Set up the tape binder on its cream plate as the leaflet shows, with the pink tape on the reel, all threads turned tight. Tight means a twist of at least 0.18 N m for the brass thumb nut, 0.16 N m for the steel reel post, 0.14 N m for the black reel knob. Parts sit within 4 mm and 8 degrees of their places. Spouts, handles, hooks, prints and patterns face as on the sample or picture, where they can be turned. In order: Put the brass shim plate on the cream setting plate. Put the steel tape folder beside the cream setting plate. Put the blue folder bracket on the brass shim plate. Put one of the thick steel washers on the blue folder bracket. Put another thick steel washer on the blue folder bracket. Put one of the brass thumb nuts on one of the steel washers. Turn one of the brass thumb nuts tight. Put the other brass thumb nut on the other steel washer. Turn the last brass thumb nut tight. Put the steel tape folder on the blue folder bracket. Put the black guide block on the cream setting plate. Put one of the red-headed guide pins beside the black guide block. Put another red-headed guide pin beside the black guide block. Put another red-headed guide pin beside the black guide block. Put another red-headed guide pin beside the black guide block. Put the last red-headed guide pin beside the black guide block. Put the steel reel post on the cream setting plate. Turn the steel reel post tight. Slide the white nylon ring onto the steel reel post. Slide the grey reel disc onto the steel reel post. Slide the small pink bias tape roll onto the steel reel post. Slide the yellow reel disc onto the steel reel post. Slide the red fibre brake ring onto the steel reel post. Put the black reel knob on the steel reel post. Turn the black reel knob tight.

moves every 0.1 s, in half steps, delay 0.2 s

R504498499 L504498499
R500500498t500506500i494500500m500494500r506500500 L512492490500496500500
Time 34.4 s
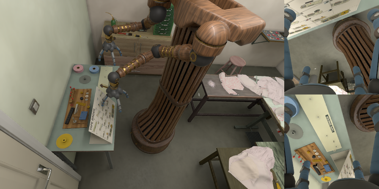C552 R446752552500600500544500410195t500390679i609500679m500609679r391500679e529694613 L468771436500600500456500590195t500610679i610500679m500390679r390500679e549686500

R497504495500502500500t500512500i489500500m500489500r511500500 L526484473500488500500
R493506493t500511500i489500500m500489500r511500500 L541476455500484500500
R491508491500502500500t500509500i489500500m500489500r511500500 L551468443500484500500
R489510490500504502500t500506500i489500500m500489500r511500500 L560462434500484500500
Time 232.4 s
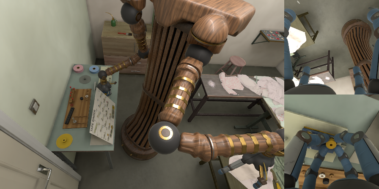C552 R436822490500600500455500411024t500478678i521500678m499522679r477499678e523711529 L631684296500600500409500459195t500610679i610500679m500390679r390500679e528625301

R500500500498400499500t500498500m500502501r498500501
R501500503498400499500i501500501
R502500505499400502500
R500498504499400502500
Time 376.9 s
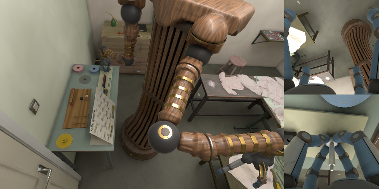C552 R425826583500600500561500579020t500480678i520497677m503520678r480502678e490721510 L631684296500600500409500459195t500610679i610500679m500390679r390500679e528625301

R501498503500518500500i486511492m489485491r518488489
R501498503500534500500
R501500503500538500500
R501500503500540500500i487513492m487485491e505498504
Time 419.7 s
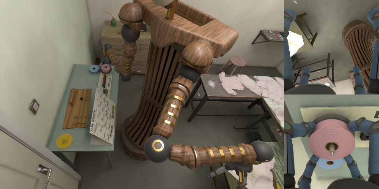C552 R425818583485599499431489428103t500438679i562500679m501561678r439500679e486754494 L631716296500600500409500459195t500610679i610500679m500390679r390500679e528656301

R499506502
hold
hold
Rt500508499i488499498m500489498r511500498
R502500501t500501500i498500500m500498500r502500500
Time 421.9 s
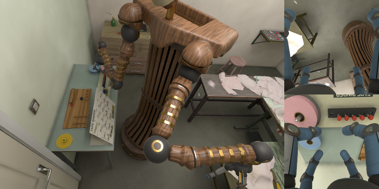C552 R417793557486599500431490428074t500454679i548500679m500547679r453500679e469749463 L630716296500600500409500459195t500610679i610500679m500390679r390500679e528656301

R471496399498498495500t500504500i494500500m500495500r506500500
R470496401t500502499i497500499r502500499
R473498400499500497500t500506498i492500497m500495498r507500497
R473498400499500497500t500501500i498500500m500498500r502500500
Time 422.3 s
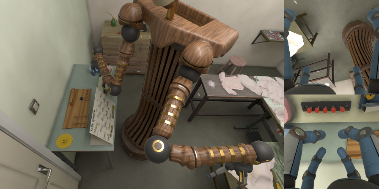C552 R411792531488599500431491428047t500467679i535500679m500534679r465500679e468742443 L631716296500600500409500459195t500610679i610500679m500390679r390500679e528656301

R472496402499500497500
R472494402499500497500
R472496402
R472496402499500497500t500499500
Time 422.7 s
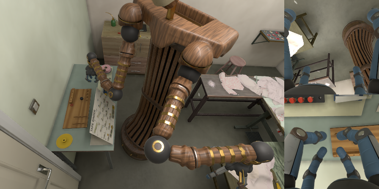C552 R405791509490599500431493428042t500470679i531500679m500531679r469500678e472734426 L631716296500600500409500459195t500610679i610500679m500390679r390500679e529656301

R472496402e521460448
R470496401e520458450
R472496402499500497500
R472494402
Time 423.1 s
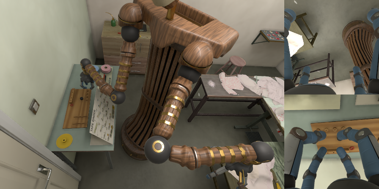C552 R399790489491600500431494428044t500468679i532500679m500532679r468500679e478726414 L631716296500600500409500459195t500610679i610500679m500390679r390500679e529656301

R472496402
R472496402498500499500e514464467
R472496402e508462466
R472496402499500497500e508466470
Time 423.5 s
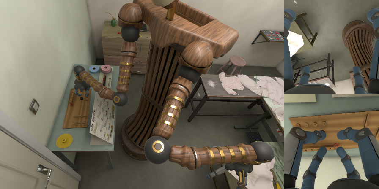C552 R392790464493600500430495428044t500468679i532500679m500532679r468500679e483718405 L631716296500600500409500459195t500610679i610500679m500390679r390500679e529656301

R472496402e505470476
R472494402e502468477
R473494405e497470479
R474494403499498497500e492472480
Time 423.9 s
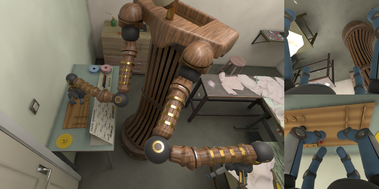C552 R386789441495600500430496428044t500468679i532500679m500532679r468500679e484710399 L631716296500600500409500459195t500610679i610500679m500390679r390500679e529656301

R474496403e488474483
R472498402e485472484
R472500402
R472502402498500499500
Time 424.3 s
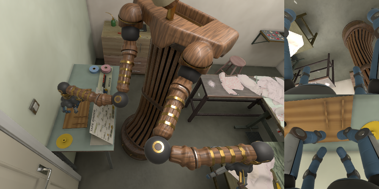C552 R381788421496600500431497428044t500468679i532500679m500532679r468500679e483704394 L631716296500600500409500459195t500610679i610500679m500390679r390500679e529656301

R473508405
R472516406498500499500e462480495
R473524405498500499500e457482497
R475536410498500499500e451492505
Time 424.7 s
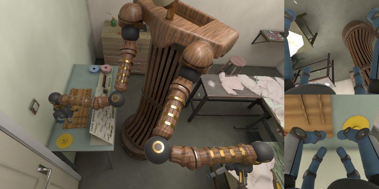C552 R374789396497600501431499428044t500468679i532500679m500532679r468500679e478699392 L631716296500600500409500459195t500610679i610500679m500390679r390500679e529656301

R478550421e447502514
R483560438498500499500
R490566462
R494558481
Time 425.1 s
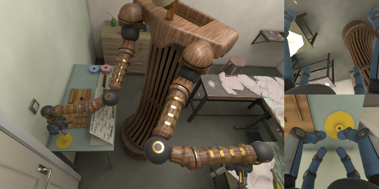C552 R368797375499600501430500428044t500468679i532500679m500532679r468500679e467697393 L631716296500600500409500459195t500610679i610500679m500390679r390500679e529656301

R498542495496500500500
R501526503
hold
hold
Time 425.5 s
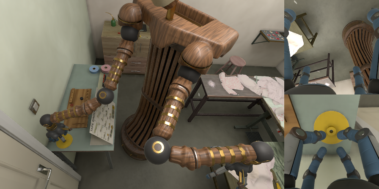C552 R366808369500600501430501428044t500468679i532500679m500532679r468500679e460701398 L631716296500600500409500459195t500610679i610500679m500390679r390500679e529656301

hold
hold
hold
R500498504
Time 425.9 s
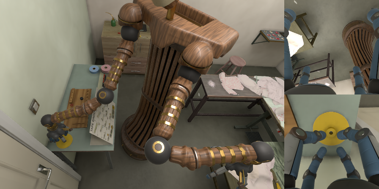C552 R366811369500600500430500428044t500468679i532500679m500532679r468500679e459701398 L631716296500600500409500459195t500610679i610500679m500390679r390500679e529656301

R499496506
hold
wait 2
R498518504
R496538503
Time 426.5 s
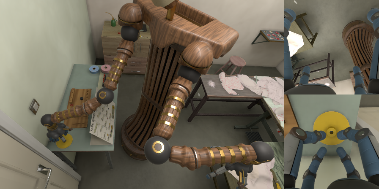C552 R366810369500600500430500428044t500468679i532500679m500532679r468500679e459701398 L631716296500600500409500459195t500610679i610500679m500390679r390500679e529656301

R496554505
R497558505e454516531
R500552504e457514528
R502540501e463512526
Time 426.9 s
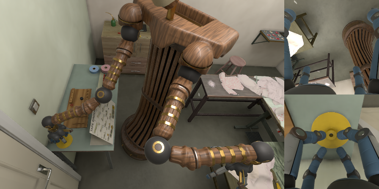C552 R365818369500600500430500428044t500468679i532500679m500532679r468500679e455704402 L631716296500600500409500459195t500610679i610500679m500390679r390500679e529656301

R503526504500500500500e472508522
R502512505
R500504504
hold
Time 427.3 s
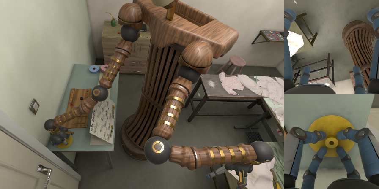C552 R365828369500600501430501428044t500468679i532500679m500532679r468500679e449707407 L631716296500600500409500459195t500610679i610500679m500390679r390500679e529656301

R501498503i500501500
Rt500503500i497501500m500497500r503500500
Rt500505500i495501500m500495500r505500500
Rt500505500i495500500m500495500r505500500
Rt500505500i494500500m500495500r506500500
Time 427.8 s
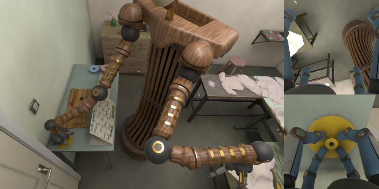C552 R365829369500600500430500428042t500469679i530500679m500531679r469500679e448707407 L631716296500600500409500459195t500610679i610500679m500390679r390500679e529656301

Rt500505500i494500500m500495500r506500500
Rt500505500i494500500m500495500r506500500
Rt500503500i497500500m500495500r506500500
Rt500502499i496500498m500497498r504500498
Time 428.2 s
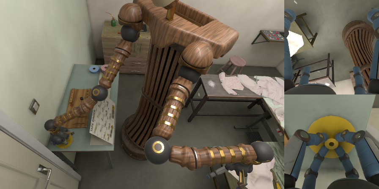C552 R365829369500600500430500428030t500475679i524500679m500525679r475500679e448707407 L631716296500600500409500459195t500610679i610500679m500390679r390500679e529656301

Rt500506496i490500494m500491495r509500494
Rt500510494i484500491m500486492r514500491
Rt500511494i484500491m500485492r516500491
Rt500510495i485500492r515500492
